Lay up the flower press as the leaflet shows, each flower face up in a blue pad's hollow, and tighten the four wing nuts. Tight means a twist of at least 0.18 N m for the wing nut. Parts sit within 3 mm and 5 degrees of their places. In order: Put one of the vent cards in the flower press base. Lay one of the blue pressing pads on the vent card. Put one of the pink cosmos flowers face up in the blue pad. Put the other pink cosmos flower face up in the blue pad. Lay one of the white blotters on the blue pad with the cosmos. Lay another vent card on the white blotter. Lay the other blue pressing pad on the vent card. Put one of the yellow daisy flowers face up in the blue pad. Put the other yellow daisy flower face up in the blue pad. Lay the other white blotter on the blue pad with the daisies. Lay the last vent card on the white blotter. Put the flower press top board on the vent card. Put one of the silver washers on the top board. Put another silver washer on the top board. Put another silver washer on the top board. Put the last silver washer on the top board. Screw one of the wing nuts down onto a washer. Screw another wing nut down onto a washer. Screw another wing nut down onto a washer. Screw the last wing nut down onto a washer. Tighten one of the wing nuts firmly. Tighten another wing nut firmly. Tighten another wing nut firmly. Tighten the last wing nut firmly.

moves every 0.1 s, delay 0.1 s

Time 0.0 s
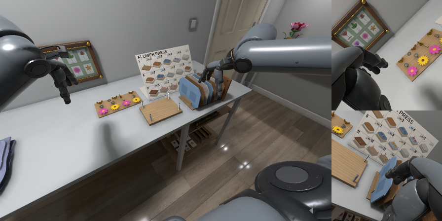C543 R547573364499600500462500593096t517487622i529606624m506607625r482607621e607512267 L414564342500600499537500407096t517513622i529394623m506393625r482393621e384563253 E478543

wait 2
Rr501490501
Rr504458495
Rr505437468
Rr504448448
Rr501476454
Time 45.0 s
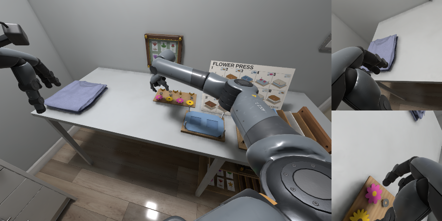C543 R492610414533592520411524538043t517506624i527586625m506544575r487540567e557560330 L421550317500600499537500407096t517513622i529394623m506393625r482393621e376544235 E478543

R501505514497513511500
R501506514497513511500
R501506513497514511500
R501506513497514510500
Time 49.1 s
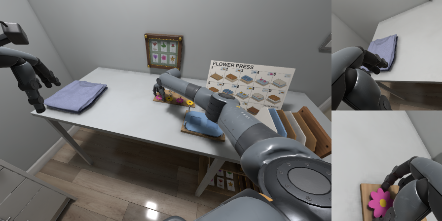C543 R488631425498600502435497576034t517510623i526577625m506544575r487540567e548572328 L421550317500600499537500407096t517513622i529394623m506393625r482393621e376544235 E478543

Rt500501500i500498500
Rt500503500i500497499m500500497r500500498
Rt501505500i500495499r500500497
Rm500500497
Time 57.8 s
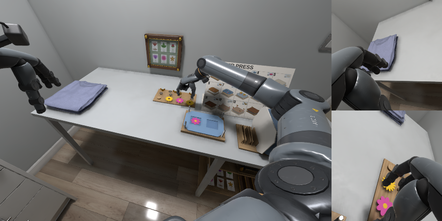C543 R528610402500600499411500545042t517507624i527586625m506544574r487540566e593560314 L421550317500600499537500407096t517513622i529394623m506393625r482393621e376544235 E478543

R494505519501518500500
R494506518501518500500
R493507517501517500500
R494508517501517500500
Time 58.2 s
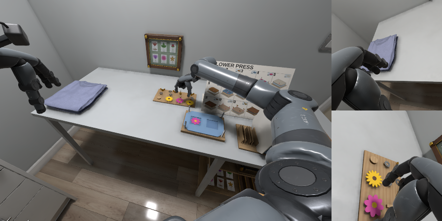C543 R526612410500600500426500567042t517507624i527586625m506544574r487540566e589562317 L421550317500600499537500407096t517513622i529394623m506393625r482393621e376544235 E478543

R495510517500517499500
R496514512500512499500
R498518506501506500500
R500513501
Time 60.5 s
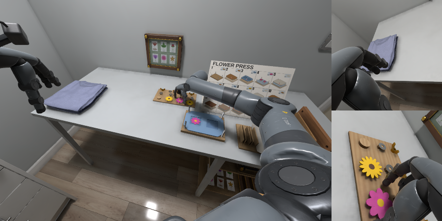C543 R524631416499600501442498581042t517507624i527586625m506544574r487540566e583570319 L421550317500600499537500407096t517513622i529394623m506393625r482393621e376544235 E478543

hold
hold
Ri500498500
Rt500503500i500496500
hold
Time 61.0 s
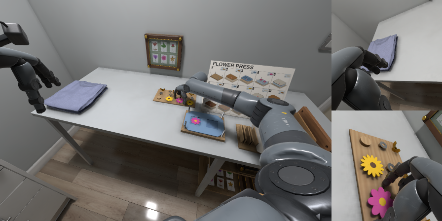C543 R524632416499600502442497581042t517506624i527586625m506544574r487540566e583570319 L421550317500600499537500407096t517513622i529394623m506393625r482393621e376544235 E478543

Ri500496500
Rt500503500i500495500
hold
Rt500499500i500495500
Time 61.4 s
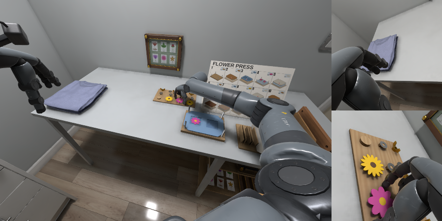C543 R524632416499600502442497581038t517507624i527580625m506544574r487540566e583570319 L421550317500600499537500407096t517513622i529394623m506393625r482393621e376544235 E478543

Ri499495500
Ri499494500
Ri499494500
Rt500501500i500498500
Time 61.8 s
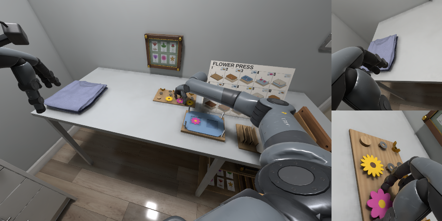C543 R524632416499600502442497581036t517507624i526574625m506544574r487540566e583570319 L421550317500600499537500407096t517513622i529394623m506393625r482393621e376544235 E478543

Rt500505500i500496499m500500499r500500499
Ri500497499m500500497r500500497
Rt500506500i500495499
Rm500500497r500500497
Rm500500497r500501498
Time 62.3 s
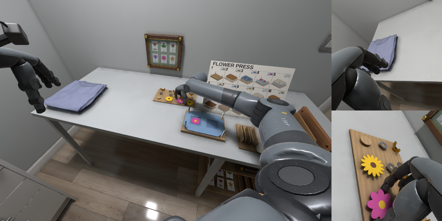C543 R524632416499600502442497581035t517507624i526573625m506544572r487540564e583570319 L421550317500600499537500407096t517513622i529394623m506393625r482393621e376544235 E478543

Rr500501498
R500500500
R500494500
R501485499500499500500
R502478497500497500500
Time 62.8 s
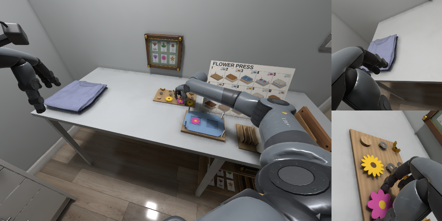C543 R524631416499600502442498581034t517507623i526573625m506544569r487541561e584570319 L421550317500600499537499407096t517513622i529394623m506393625r482393621e376544235 E478543

R505476493500493500500
R508478487500488500500
R512480484500484500500
R513481482499483500500
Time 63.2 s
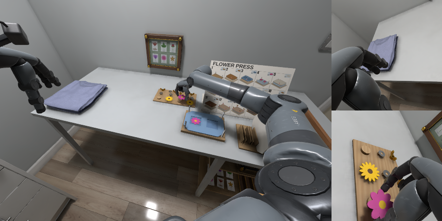C543 R526621413499600502433497574034t516507623i526573625m506544569r487541561e588565317 L421550317500600499537499407096t517513622i529394623m506393625r482393621e376544235 E478543

R513481481499482500500
R513482481499482500500
R514484481499482500500
R514487480499481499500
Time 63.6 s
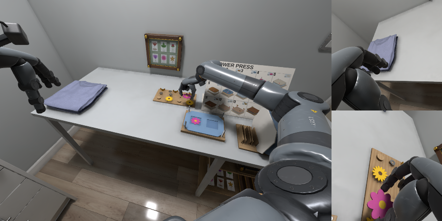C543 R532613405498600502416498554034t516507623i526573625m506544569r487541561e594561313 L421550317500600499537499407096t517513622i529394623m506393625r482393621e376544235 E478543

R514490479499481499500
R515492479499482500500e509492492
R515494479499482500500e508491493
R515497478499482500500
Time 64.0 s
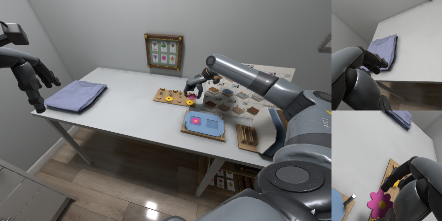C543 R538609396499600502404498529034t516507623i526573625m506544569r487541561e598557310 L421550317500600499537499407096t517513622i529394623m506393625r482393621e376544235 E478543

R516499478499482500500
R516500478499482500500
R515501478499481499500
R515501478499481499500
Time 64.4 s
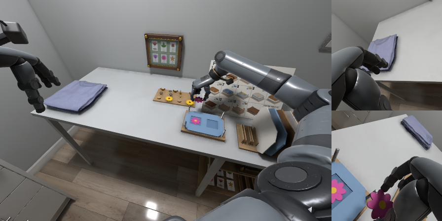C543 R545607386499600501400498502034t516507623i526573625m506544569r487541561e602555306 L421549317500600499537499407096t517513622i529394623m506393625r482393621e376544235 E478543

R515502479499482500500
R514503479499482500500t502505500
R514504480499482499500
R514504481500482499500
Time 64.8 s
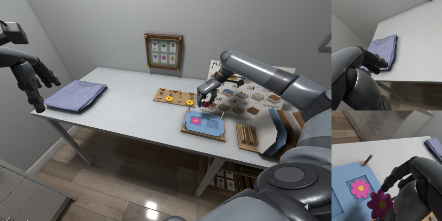C543 R551608377499600501403499474034t517507623i526573625m506544569r487541561e604554304 L421549317500600499537499407096t517513622i529394623m506393625r482393621e376544235 E478543

R513504481500482500500
R513505481499482500500
R513506481499483499500
R513510482499483499500
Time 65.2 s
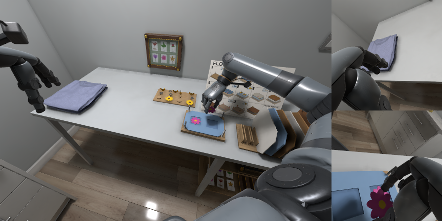C543 R557610368499600501414500448034t518507624i526573625m506544569r487541561e606553302 L421549317500600499537499407096t517513622i529394623m506393625r482393621e376544235 E478543

R512514483499484499500
R507519489500489500500
R503521496500496500500e500504500
R500514499
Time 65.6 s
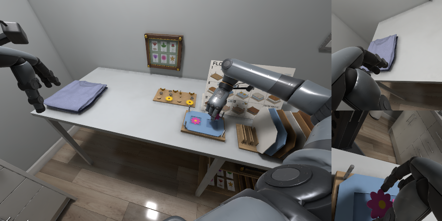C543 R562616362500600501428500431034t518507623i526573625m506544569r487541561e607554300 L421549317500600499537500407096t517513622i529394623m506393625r482393621e376544235 E478543

R500505500
hold
hold
R499504498500499500500
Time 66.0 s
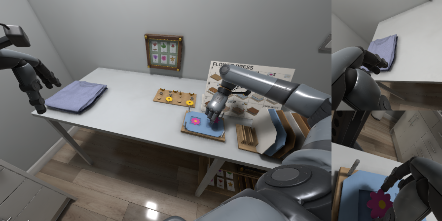C543 R562621361500600500428500430034t518507623i526573625m506544569r487541561e607556301 L421550317500600499537500407096t517513622i529394623m506393625r482393621e375544235 E478543

R498509496
R498511496
R498509498
R499508499t500505500
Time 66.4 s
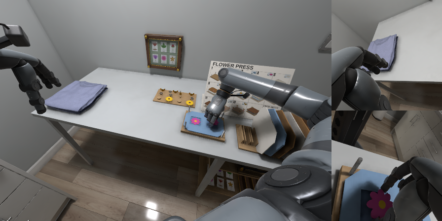C543 R561625360500600500429500430034t518507623i526573625m506544569r487541561e607557300 L421550317500600499537500407096t517513622i529394623m506393625r482393621e375544235 E478543

R500507499
R500504500
hold
hold
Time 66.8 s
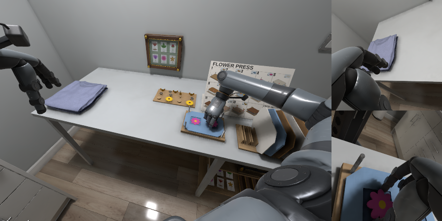C543 R561627360500600500429500430034t517508623i526573625m506544569r487541561e607558301 L421550317500600499537500407096t517513622i529394623m506393625r482393621e375544235 E478543

Rt500504500i500497499
Rt500501500i500499500
Rt500499500i500501500
Rt500498500i500501500
Rt500498500i500502500
Rt500497500i500502500
Rt500495500i500507500m500500501r500500501
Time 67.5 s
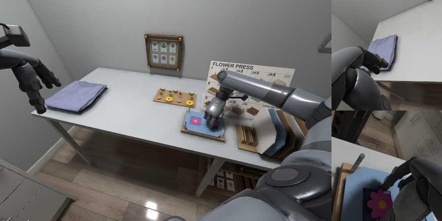C543 R561627360500600500429500430037t517505623i526575625m506544569r487541561e607558301 L421550317500600499537500407096t517513622i529394623m506393625r482393621e375544235 E478543

Rt500496500i501511500m500500503r500499503
Rt500499500m500500504r500499504
Rt500503500m500500504
R500499500t500505500r500500502
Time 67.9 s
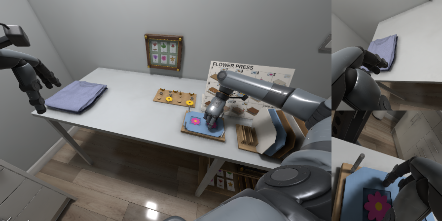C543 R561627360500600500429500430046t517502623i527585625m506544572r487540565e607558301 L421550317500600499537500407096t517513622i529394623m506393625r482393621e375544235 E478543

R500494500m500500502
R500487500r500500501
R500479499
R499475499500499500500
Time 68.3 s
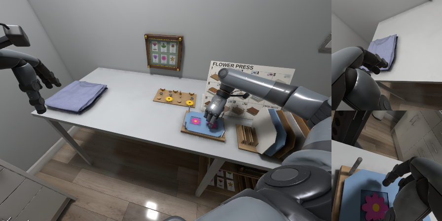C543 R561623360500600500429500430042t517506623i527586625m506544575r487540566e607557300 L421550317500600499537499407096t517513622i529394623m506393625r482393621e375544234 E478543

R500478500
R500484500
R500492500
hold
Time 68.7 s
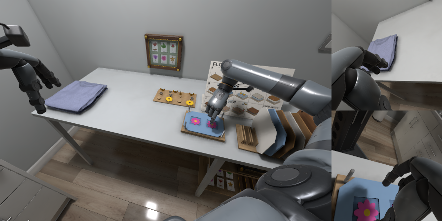C543 R561615360500600500429500429042t517506623i527586625m506544575r487540566e608553300 L421550317500600499537500407096t517513622i529394623m506393625r482393621e376544235 E478543

hold
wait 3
R500497500 L500497500
R500492500e500491501 L500493500e500494500
R500487500e499484501 L500488500e500488500
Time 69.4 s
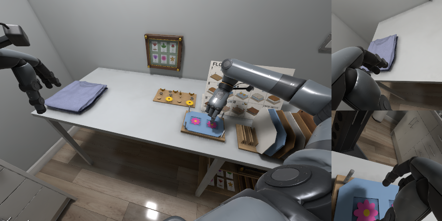C543 R561614360500600500429500429042t517506623i527586625m506544575r487540566e608553300 L421550317500600499537499407096t517513622i529394623m506393625r482393621e376544235 E478543

R500483500e500482500 L500483499e500483500
R500479499e500480500 L500478499e500480501
R500475499e500477500 L500474500e500477501
R500474500e500477500 L500474500e501476502
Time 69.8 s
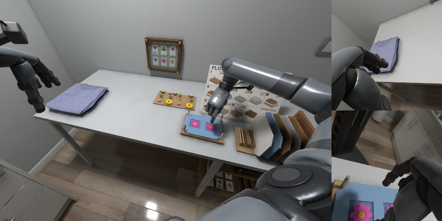C543 R561613360500600500429500429042t517506623i527586625m506544575r487540566e608552300 L421549317500600499537500407096t517513622i529394623m506393625r482393621e376544235 E478543

R500478500e500479500 L500478500e500478500
R500480500e500480500 L500480500e500480500
R499480500e500480500 L500480500e500480500
R500479500e500479500 L500479500e500480500
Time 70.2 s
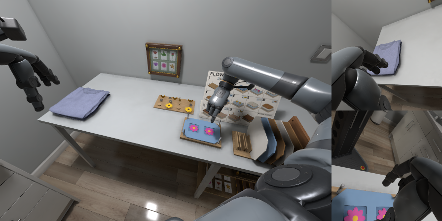C543 R561612360500600500429500429042t517506623i527586625m506544575r487540566e608551300 L421548317500600499537500407096t517513622i529394623m506393625r482393621e376544235 E478543

R500480500e500481500 L500481500e500481500
R500482500e500482500 L500482499e500482500
R500481500e500481500 L500480499e500480500
R500479499e500479500 L499479500e500479500
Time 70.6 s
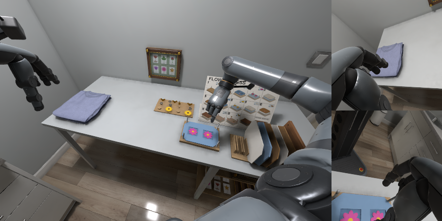C543 R561612360500600500429500429042t517506623i527586625m506544575r487540566e607551300 L421548317500600499537500407096t517513622i529394623m506393625r482393621e376544236 E478543

R500478499e500478500 L500479500e500478500
R500479500e500478500 L500479500e500478499
R500481500e500481501 L500480500e500480499
R500483500e500484500 L500483500e500484500
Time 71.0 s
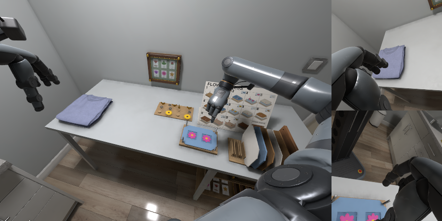C543 R561612360500600500429500429042t517506623i527586625m506544575r487540566e607551300 L421548317500600499537500407096t517513622i529394623m506393625r482393621e376543235 E478543

R500485500e500485500 L500486500e500486500
R500485500e500485500 L500486500e500486500
R500485500e500485500 L500485500e500485500
R500486500e500486500 L500485499e500485500
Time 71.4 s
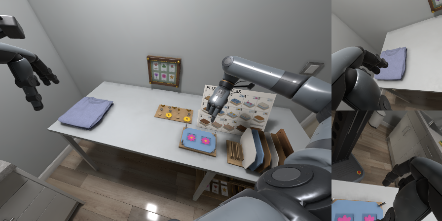C543 R561612360500600500429500429042t517506623i527586625m506544575r487540566e608550300 L421548317500600499537499407096t517513622i529394623m506393625r482393621e376543235 E478543

R500484500e500484500 L500483499e500484500
R500484500e500484500 L500484500e500484500
R500484500e500484500 L500485500e500484500
R500485500e500484500 L500486500e500484500
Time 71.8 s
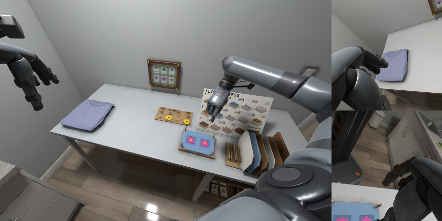C543 R561612360500600500429500429042t517506623i527586625m506544575r487540566e607551300 L421548317500600499537500407096t517513622i529394623m506393625r482393621e376543235 E478543

R500488500e500484500 L500488500e499484498
R500493499e500490500 L500493500e499489497
Le500496499
hold
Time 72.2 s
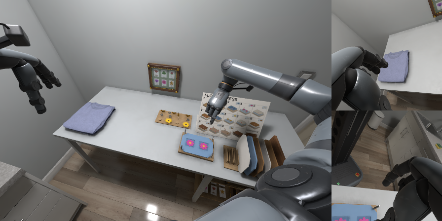C543 R561615360500600500429500429042t517506623i527586625m506544575r487540566e607552300 L421550317500600499537500407096t517513622i529394623m506393625r482393621e375544235 E478543

L500498500
hold
hold
B497500497
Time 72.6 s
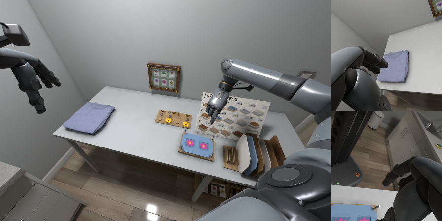C543 R561614360500600500429500429042t517506623i527586625m506544575r487540566e607552300 L421550317500600499537499407096t517513622i529394623m506393625r482393621e376544234 E478543

B486500489
B471501477
L504497495 B460501466
R506497492 B459502465
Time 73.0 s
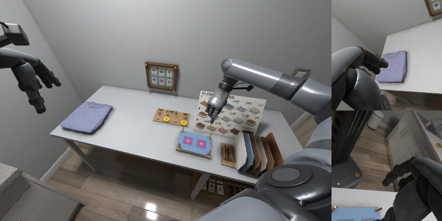C543 R562615359500600499429500429042t517506623i527586625m506544575r487540566e609552297 L421551317500600499537499407096t517513622i529394623m506393625r482393621e377544232 E478543

B466501473
B482500487
R493502507 L492505508
R490503511 L488507513
